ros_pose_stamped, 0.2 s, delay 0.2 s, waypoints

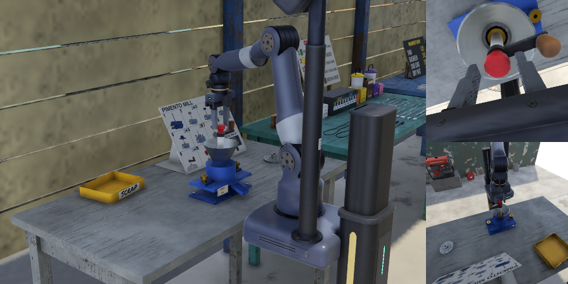R 477 -114 269, -1 -1 -100, -8 -100 1, 48. Base. Camera -799 1441 817, 62 -73 -29, -77 -64 -1
pose: {position: {x: 0.4773, y: -0.1144, z: 0.2690}, orientation: {x: 0.999, y: -0.039, z: -0.003, w: 0.005}}
gripper: {position: 0.0483}
base: {forward: 0.0000, left: 0.0000, turn_left: 0.000}

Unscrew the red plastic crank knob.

pose: {position: {x: 0.4773, y: -0.1144, z: 0.2570}, orientation: {x: 0.999, y: -0.039, z: 0.002, w: 0.003}}
base: {forward: 0.0001, left: 0.0002, turn_left: 0.000}
